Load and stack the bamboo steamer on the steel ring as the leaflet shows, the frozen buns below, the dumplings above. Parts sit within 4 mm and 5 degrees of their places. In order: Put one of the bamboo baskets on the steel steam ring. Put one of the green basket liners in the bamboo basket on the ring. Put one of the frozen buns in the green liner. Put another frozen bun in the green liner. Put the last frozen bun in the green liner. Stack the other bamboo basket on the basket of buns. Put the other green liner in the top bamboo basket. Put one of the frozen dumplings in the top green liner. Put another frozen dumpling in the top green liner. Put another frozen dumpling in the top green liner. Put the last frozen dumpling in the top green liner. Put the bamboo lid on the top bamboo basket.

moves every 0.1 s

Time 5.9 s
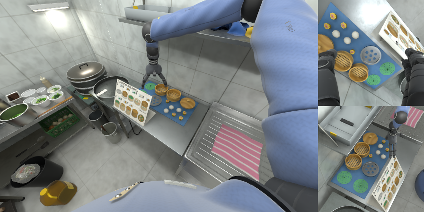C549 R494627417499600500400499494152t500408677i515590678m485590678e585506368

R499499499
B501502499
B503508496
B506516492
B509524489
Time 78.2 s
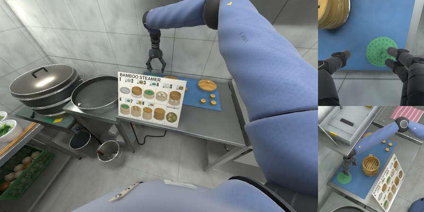C549 R495622465499600498404499529080t500443676i515545678m485546678e557512373

R476528533t500510500i500496500
R480529527t500512500e443544502
R487525517t500504500i500495500m500496500e459536500
R493519509t500502500i500499500m500499500
R498510503t500504500i500498500m500498500
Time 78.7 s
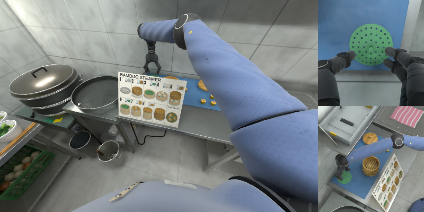C549 R488635476499600499404499529066t500453676i515541678m485542678e532530373

Rt500511499i500494499m500494499
Rt500502500i500499500m500499500
Ri500503500m500503500
R500500497t500503501i500497501m500497501
R501503497t500512500i500488500m500489500
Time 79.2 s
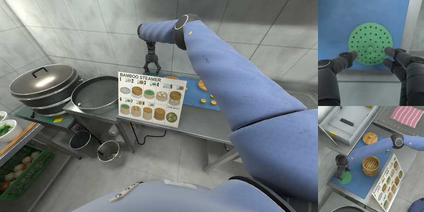C549 R488636476499600500404499529056t500460677i515538678m485539678e532531374

R502505497t500512500i500488500m500488500
R501509498t500512500i500488500m500488500
R500512498t500503500i500498500m500498500
R499514497t500509497i500493498m500493498
R500513498t500502500i500499500m500499500
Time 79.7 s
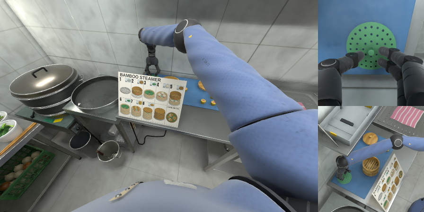C549 R488642476499600500404499529028t500475675i515525677m485525677e533534374

R500511498t500508498i500493499m500494499
R500507497t500499501i500499501m500499501
R500503497t500503500i500497500m500497500
Rt500497502i500502501m500500501
Rt500498501
hold
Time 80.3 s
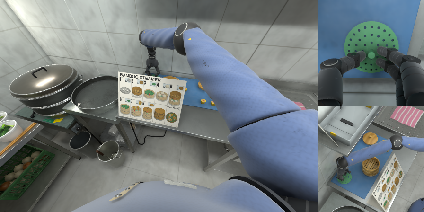C549 R488645476499600500404499529025t500476677i515523678m485523678e533537375

Rt500504500i500496500m500496500
Rt500505500i500495500m500495500
Rt500505500i500495500m500495500
Rt500505500i500495500m500495500
Rt500505500i500495500m500495500
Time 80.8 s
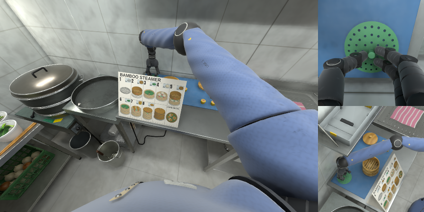C549 R488645476499600500404499529014t500481677i515518678m485518678e533537375

Rt500505500i500494500m500495500
Rt500505500i500494500m500495500
Rt500505500i500494500m500495500
Rt500499500i500500499m500495500
Rt500502499i500497499m500499500
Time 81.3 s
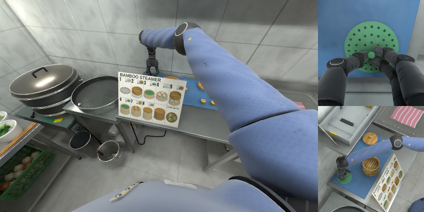C549 R488645476499600500404499529004t500485677i515514679m485510678e533537375

Rt500505498i500495498m500498499
Rt500508497i500492497m500497498
R499498498t500509497i500491497m500496498
R499491497
R500481496
R503467494i500490496
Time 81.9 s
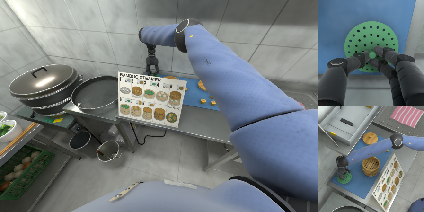C549 R488640476499600500404499529000t500488676i515514679m485506676e534534374

R506458490t500506497
R511454483500501500500e525463497
R516457476
R521462470
R523469464
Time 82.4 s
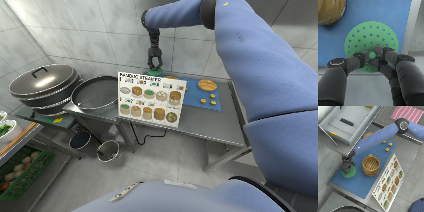C549 R495619466499600501404499530000t500488676i515514679m485506676e554512373

R525477461
R527481459
R528486457e549482489
R529490456
R529494455
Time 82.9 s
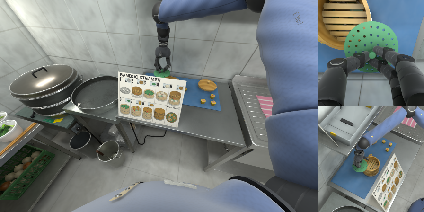C549 R510610445499600502404499530000t500488676i515514679m485506676e585499366

R528497457
R527501460
R524504463e536499488
R518505470
R511505480
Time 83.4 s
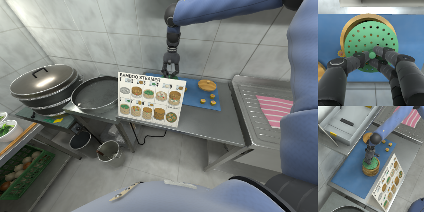C549 R523611425499600501405499530000t500488676i515514679m485506676e607497359

R505504490
hold
hold
hold
R499502498501500501500
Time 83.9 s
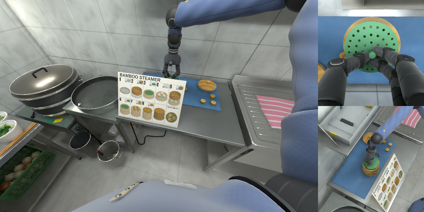C549 R525613422499600500405499530000t500488676i515514679m485506676e609498359

R499506498501500502500
R500511498501500502500
R499515499
R499518499
R499519499
